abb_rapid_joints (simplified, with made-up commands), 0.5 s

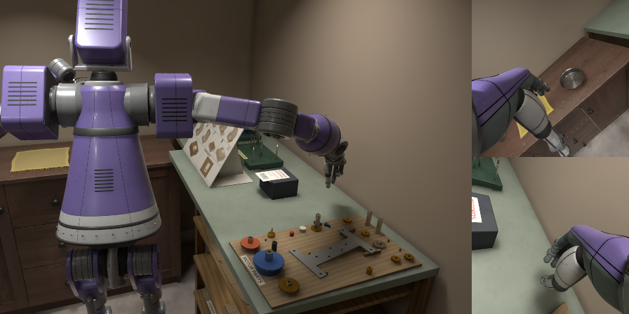R joints 97 131 -113 80 124 -27 -35, 73 -733 114, 4 -4 -100, 80 -60 5, 22, tips 15 29 124, 24 66 125, 6 65 125, -10 40 66. L joints 69 43 -41 117 44 -99 48, 496 175 245, 0 0 -100, -100 0 0, 96, tips 15 12 123, 21 -106 124, 4 -106 125, -13 -107 122. Torso joints 513. Base. Camera -1076 -156 725, 90 -18 -39, -18 -98 4
T_ROB_R: MoveAbsJ [97.0,130.6,-112.7,79.7,124.2,-27.1,-35.5], v10, fine, tool0;
T_ROB_R: g_MoveTo 21.8;
T_ROB_R: Set_thumb [14.5,28.8,124.3];
T_ROB_R: Set_index [23.9,65.7,125.2];
T_ROB_R: Set_middle [6.4,65.4,125.0];
T_ROB_R: Set_ring [-9.9,40.3,65.7];
T_ROB_L: MoveAbsJ [68.9,42.6,-40.7,116.8,44.4,-98.8,47.9], v10, fine, tool0;
T_ROB_L: g_MoveTo 96.0;
T_ROB_L: Set_thumb [15.0,12.0,123.1];
T_ROB_L: Set_index [21.1,-105.7,124.2];
T_ROB_L: Set_middle [4.0,-106.2,125.3];
T_ROB_L: Set_ring [-12.6,-106.9,121.5];
Set_torso [512.5];
Set_base [0.0,0.0,0.0];

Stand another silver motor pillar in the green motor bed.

T_ROB_R: MoveAbsJ [91.6,129.2,-116.9,73.1,125.4,-19.4,-20.6], v150, fine, tool0;
T_ROB_R: g_MoveTo 21.4;
T_ROB_R: Set_thumb [14.6,28.6,124.3];
T_ROB_R: Set_index [23.9,65.4,125.2];
T_ROB_R: Set_middle [6.3,66.0,125.0];
T_ROB_R: Set_ring [-9.9,40.6,65.5];
Set_base [-0.2,0.0,0.0];
